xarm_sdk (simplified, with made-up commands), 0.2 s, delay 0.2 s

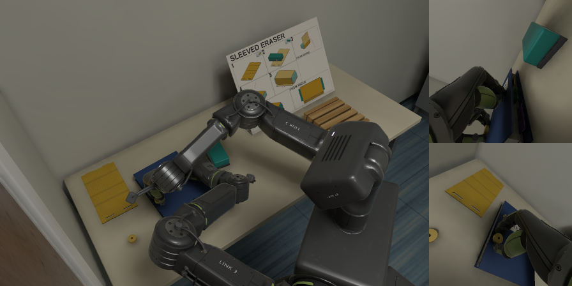R 551 -12 845, -1 0 -100, 86 -51 -1, 21, tips 12 28 124, 24 64 125, 6 63 125, -9 41 58, -22 41 52. L 509 -129 841, 70 12 -70, -62 59 -52, 0, tips 12 -46 122, 21 -51 126, 4 -51 126, -12 -47 122, -28 -85 109. Base. Camera 60 478 1748, 34 -61 -72, -90 -42 -7
right.set_servo_cartesian([550.8, -11.7, 844.6, -179.6, 0.0, 59.3])
right.set_gripper_position(185)
right.move_thumb(12.4, 27.7, 124.4)
right.move_index(24.0, 64.0, 125.2)
right.move_middle(6.1, 63.3, 124.6)
right.move_ring(-9.5, 40.6, 57.8)
right.move_little(-21.9, 41.2, 52.4)
left.set_servo_cartesian([509.2, -129.1, 840.8, -143.5, 29.4, -114.0])
left.set_gripper_position(0)
left.move_thumb(12.2, -45.9, 122.3)
left.move_index(21.2, -51.0, 125.8)
left.move_middle(3.8, -51.2, 126.4)
left.move_ring(-12.1, -47.2, 121.8)
left.move_little(-27.7, -84.9, 109.2)
base.move(0.0, 0.0, 0.0)

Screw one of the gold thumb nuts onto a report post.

right.set_servo_cartesian([552.3, -13.7, 843.6, -179.5, -0.2, 107.3])
right.set_gripper_position(170)
right.move_thumb(14.8, 31.4, 123.4)
right.move_index(23.0, 64.3, 125.2)
right.move_middle(6.2, 65.4, 124.5)
right.move_ring(-10.3, 40.5, 66.0)
right.move_little(-20.9, 39.2, 59.6)
left.set_servo_cartesian([508.7, -128.7, 830.6, -144.9, 29.6, -114.7])
left.set_gripper_position(3)
left.move_thumb(15.0, -46.8, 122.1)
left.move_index(20.4, -43.0, 123.1)
left.move_middle(4.5, -47.0, 124.0)
left.move_ring(-12.1, -47.1, 121.8)
base.move(-0.1, 0.1, 0.0)
